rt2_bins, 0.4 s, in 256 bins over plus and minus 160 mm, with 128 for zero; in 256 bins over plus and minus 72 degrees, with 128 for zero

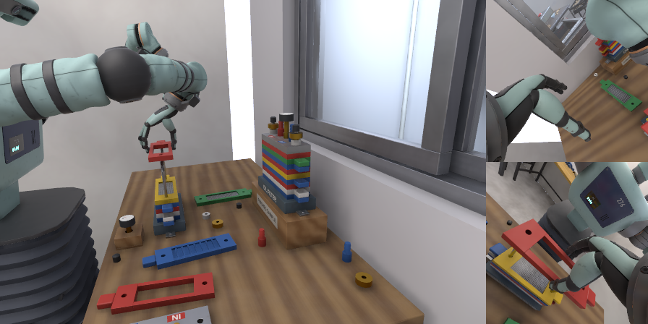R 420 9 1003, 0 3 -100, -100 -1 0, 53, tips 13 7 104, 20 72 105, 5 72 105. L 495 169 1126, 0 0 -100, -100 0 0, 81, tips 13 10 103, 18 -89 104, 3 -90 105. Base. Camera 450 -800 1180, 23 93 -28, 97 -25 -5

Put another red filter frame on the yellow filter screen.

0 128 128 121 128 128 128 134 128 128 128 128 128 129 128 128 129 128 128 128 128 128 128 0 128 128 128 128 128 128 128 128 128 128 128 128
